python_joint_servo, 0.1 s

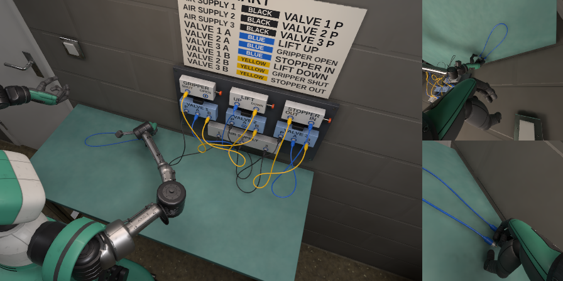R joints 88 31 -83 81 65 -54 24, 647 -53 2, -1 0 -100, 87 49 -1, 13, tips 17 27 107, 18 67 108, 6 44 74, -10 41 66, -21 40 59. L joints 104 72 -64 123 76 -60 -105, 576 215 332, 100 0 0, 0 59 81, 29, tips 15 -25 125, 24 -69 125, 6 -69 125, -9 -40 66, -22 -39 59. Torso joints 180. Base. Camera -19 -619 1104, 56 21 -80, 34 -94 -1
right.servo_j([1.544, 0.541, -1.443, 1.408, 1.127, -0.946, 0.422])
right.gripper.move(0.013)
right.move_thumb(0.017, 0.027, 0.107)
right.move_index(0.018, 0.067, 0.108)
right.move_middle(0.006, 0.044, 0.074)
right.move_ring(-0.010, 0.041, 0.066)
right.move_little(-0.021, 0.040, 0.059)
left.servo_j([1.814, 1.253, -1.109, 2.142, 1.326, -1.050, -1.831])
left.gripper.move(0.029)
left.move_thumb(0.015, -0.025, 0.125)
left.move_index(0.024, -0.069, 0.125)
left.move_middle(0.006, -0.069, 0.125)
left.move_ring(-0.009, -0.040, 0.066)
left.move_little(-0.022, -0.039, 0.059)
torso.move(0.180)
base.move(0.000, 0.000, 0.000)

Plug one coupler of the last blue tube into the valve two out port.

right.servo_j([1.534, 0.545, -1.446, 1.412, 1.119, -0.939, 0.427])
right.move_thumb(0.017, 0.027, 0.106)
right.move_index(0.018, 0.066, 0.107)
left.move_ring(-0.009, -0.040, 0.065)
left.move_little(-0.021, -0.039, 0.059)
